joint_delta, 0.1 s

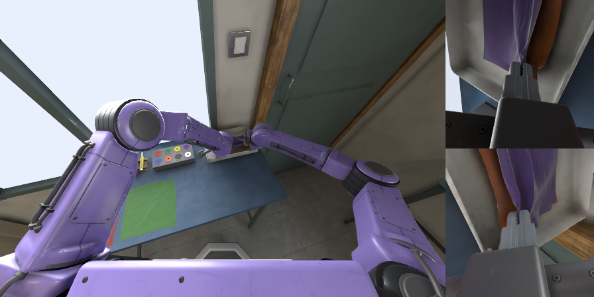R joints 71 37 93 87 -109 -65 -28, 642 -133 37, 51 14 -85, 82 22 53, 2. L joints 116 -12 29 83 -75 -43 30, 597 31 36, 51 14 -85, -82 -23 -53, 2. Torso joints 743. Base. Head 0 52. Camera 125 0 652, 62 0 -79, 0 -100 0

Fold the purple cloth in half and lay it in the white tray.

R499503499505498501502499 L500497499502498501505498 B500500500 E499501
